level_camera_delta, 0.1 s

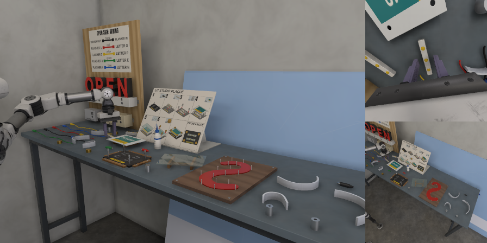R -407 379 1522, 0 100 0, -82 0 -57, 38. Base. Camera 406, 0 21 98, 100 2 0

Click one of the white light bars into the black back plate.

R500509500500500500500
